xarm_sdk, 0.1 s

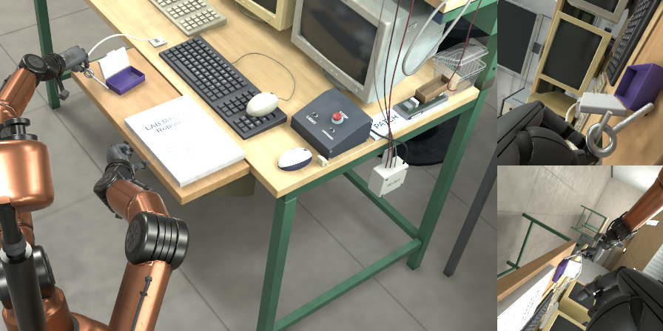R 397 343 107, 88 24 -42, -24 97 5, 35, tips 13 6 105, 13 72 105, 5 37 62, -8 34 55. L 485 777 50, 47 34 -81, -84 -9 -53, 0, tips 12 -34 105, 14 -42 105, 5 -38 53, -8 -36 47. Camera -230 -808 1399, 46 54 -71, 80 -59 8
right.set_servo_cartesian([396.6, 342.6, 107.2, 173.7, 65.2, -171.6])
right.set_gripper_position(372)
right.move_thumb(12.5, 6.4, 104.9)
right.move_index(12.7, 71.9, 105.5)
right.move_middle(5.5, 36.6, 62.3)
right.move_ring(-8.4, 33.8, 55.4)
left.set_servo_cartesian([485.1, 776.6, 50.4, -146.9, 14.1, -74.7])
left.set_gripper_position(0)
left.move_thumb(12.2, -34.1, 104.6)
left.move_index(14.1, -42.3, 105.3)
left.move_middle(5.4, -37.7, 52.8)
left.move_ring(-8.3, -36.0, 46.9)

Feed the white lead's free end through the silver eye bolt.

right.set_servo_cartesian([396.7, 342.6, 107.1, 173.9, 65.2, -171.5])
right.move_thumb(12.6, 6.2, 104.9)
right.move_index(12.8, 72.1, 105.5)
right.move_middle(4.7, 36.6, 62.8)
right.move_ring(-8.4, 34.1, 54.8)
left.set_servo_cartesian([486.2, 774.3, 48.5, -146.1, 14.9, -76.1])
left.move_thumb(14.5, -49.7, 98.6)
left.move_index(17.2, -26.5, 98.3)
left.move_middle(5.4, -37.5, 53.0)
left.move_ring(-8.2, -35.2, 47.6)
